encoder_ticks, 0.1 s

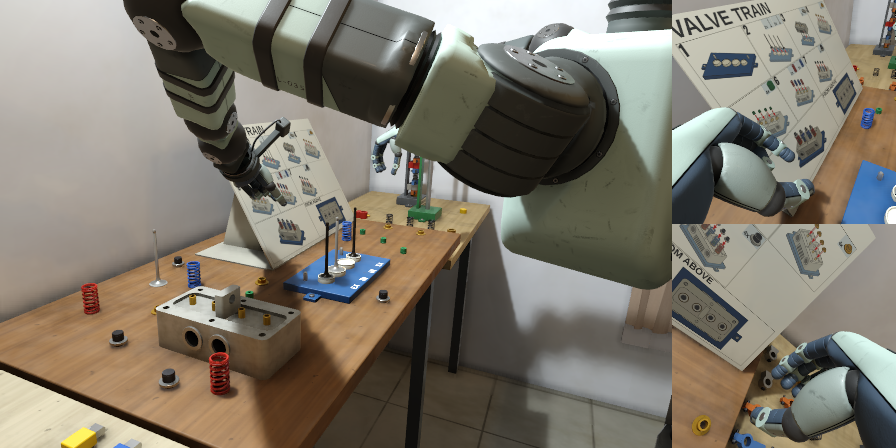R joints 118 33 37 64 29 -20 -54, 676 -310 154, 0 1 -100, 98 18 0, 30, tips 13 18 105, 18 61 105, 3 61 105, -10 61 102. L joints 119 39 38 98 0 -10 -19, 572 93 151, -12 -66 -74, -98 20 -2, 12, tips 13 -22 104, 12 -57 106, 6 -36 62, -8 -34 55. Torso joints 715. Base. Camera -137 584 350, 72 -64 -27, -66 -75 3
3396,2422,2471,2775,2376,1826,1436,30,13,18,105,18,61,105,3,61,105,-10,61,102,3403,2497,2484,3160,2045,1938,1827,12,13,-22,104,12,-57,106,6,-36,62,-8,-34,55,715,0,0,2048

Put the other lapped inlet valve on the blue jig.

3396,2422,2471,2775,2376,1826,1436,30,13,18,105,18,61,105,3,61,105,-10,61,102,3406,2539,2455,3102,2038,1879,1809,12,13,-22,104,12,-56,106,5,-36,62,-8,-34,55,714,0,0,2048
